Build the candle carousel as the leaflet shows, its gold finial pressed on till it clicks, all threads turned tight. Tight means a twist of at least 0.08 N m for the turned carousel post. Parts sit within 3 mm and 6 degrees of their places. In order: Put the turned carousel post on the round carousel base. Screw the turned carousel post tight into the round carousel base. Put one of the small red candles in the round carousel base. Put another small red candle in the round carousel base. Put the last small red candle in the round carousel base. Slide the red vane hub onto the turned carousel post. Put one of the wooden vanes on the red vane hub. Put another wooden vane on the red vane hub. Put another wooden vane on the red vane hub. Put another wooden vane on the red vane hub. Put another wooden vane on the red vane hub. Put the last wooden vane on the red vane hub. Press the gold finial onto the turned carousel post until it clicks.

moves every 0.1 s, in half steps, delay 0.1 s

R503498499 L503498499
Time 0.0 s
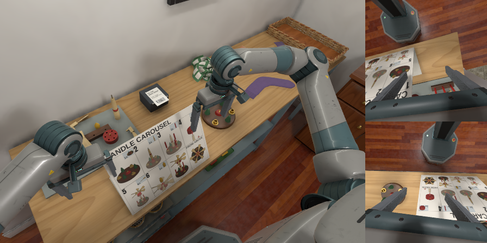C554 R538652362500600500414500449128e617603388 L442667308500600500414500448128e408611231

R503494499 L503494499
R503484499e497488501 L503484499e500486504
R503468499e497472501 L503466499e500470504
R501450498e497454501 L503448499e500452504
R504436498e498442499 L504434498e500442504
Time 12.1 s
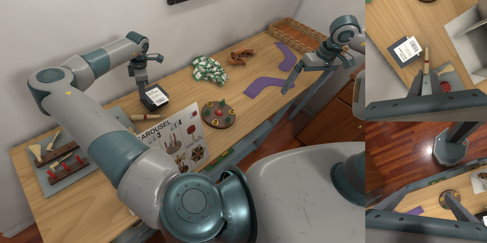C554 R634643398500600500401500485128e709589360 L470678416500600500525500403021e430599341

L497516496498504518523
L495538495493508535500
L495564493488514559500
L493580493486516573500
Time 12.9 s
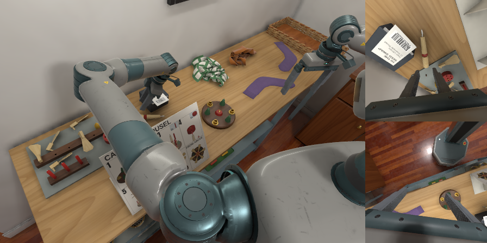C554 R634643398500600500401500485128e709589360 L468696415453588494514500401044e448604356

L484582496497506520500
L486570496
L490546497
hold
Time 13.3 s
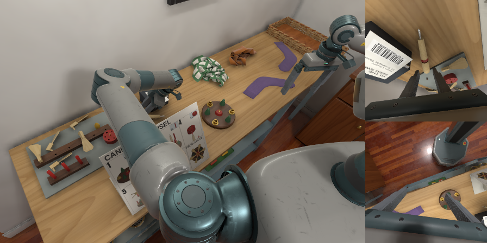C554 R634643398500600500401500485128e709589360 L466709415442581493511500401044e457613361

hold
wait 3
L498500498
L496500497
hold
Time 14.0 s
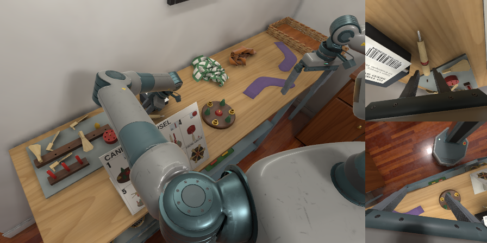C554 R634643398500600500401500485128e709589360 L466711415442581494510500401044e457615361

L496500497
hold
hold
L488512496
L480524495500500498500
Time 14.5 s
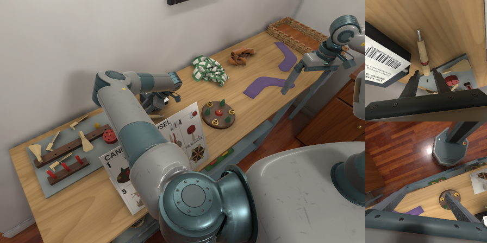C554 R634643398500600500401500485128e709589360 L465711415442581494510500401044e457615361

L473532494
L474532495
L476530495
L478526495
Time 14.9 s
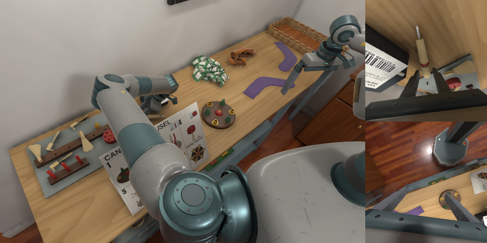C554 R634643398500600500401500485128e709589360 L462716414443582494510500401044e456617360

L484518496
hold
L496504497
L498500498502500500475
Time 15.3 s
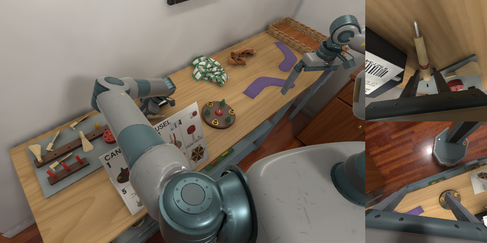C554 R634643398500600500401500485128e709589360 L460719414443582494510500401044e456619359

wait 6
L499498496
hold
hold
hold
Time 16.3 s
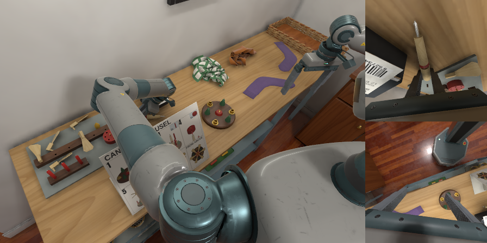C554 R634643398500600500401500485128e709589360 L459719414443582494510500401027e456619359

L500480498
L500460498500498498500
L502434498503498492500
L505424495506496485500
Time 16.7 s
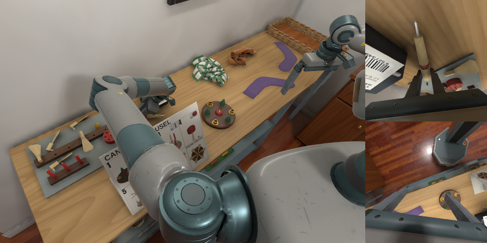C554 R634643398500600500401500485128e709589360 L460716414443582494511501401027e455618359

L513440492515494464500
L522466487523492445500
L528486486530488429500
L532494486533488422500
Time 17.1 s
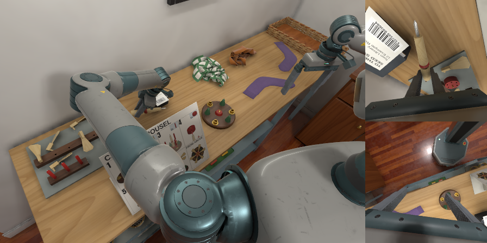C554 R634643398500600500401500485128e709589360 L462708413460592500514506401027e444611353

L534494486533488420500e393510379
L534492486533488418500e403514376
L536488487529488417500e418526376
L536486487525486415500e433532384
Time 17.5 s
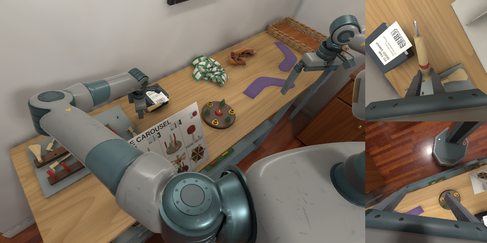C554 R634643398500600500401500485128e709589360 L467707411501599515525514404027e426611334

L534482486521488414500
L532482486520488412500
L530480486520488412500
L526482487519488416500
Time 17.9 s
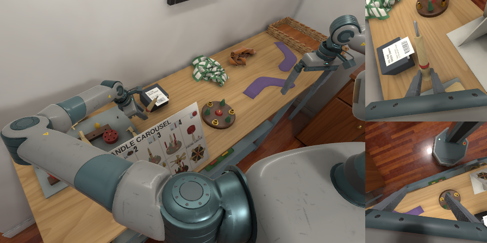C554 R634643398500600500401500485128e709589360 L473705408544586526537509407027e417617317

L519498490518490428500
L513520492514492443500
L509542495509494465500
L506550497
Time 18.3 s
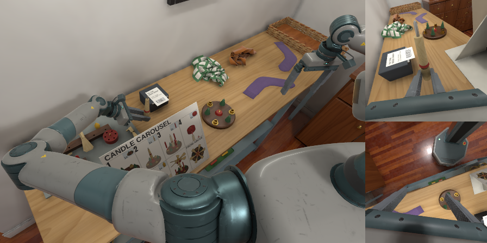C554 R634643398500600500401500485128e709589360 L476706407571561534543501410027e416629306

L502538498
hold
hold
hold
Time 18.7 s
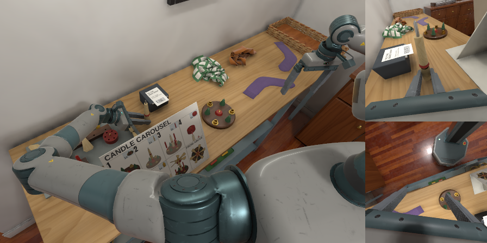C554 R634643398500600500401500485128e709589360 L477712407573557536544500410027e418636306

hold
hold
L502498498
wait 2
L502502498
L502508498
L502514498
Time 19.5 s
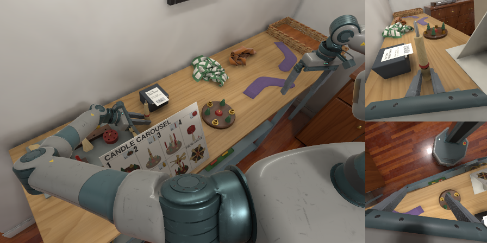C554 R634643398500600500401500485128e709589360 L477712407573558536544500410027e418636306

L502516498
L502516498
L502514498
L500510498
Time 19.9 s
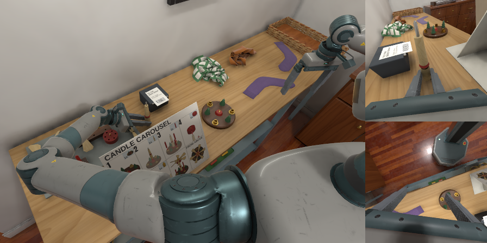C554 R634643398500600500401500485128e709589360 L477715407573558536544500410027e419638306

hold
hold
hold
hold
L500502498500500502519
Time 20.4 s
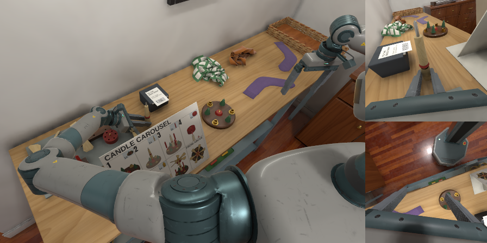C554 R634643398500600500401500485128e709589360 L477715407574557536544500410027e420639306

hold
L502500498
hold
L493490493
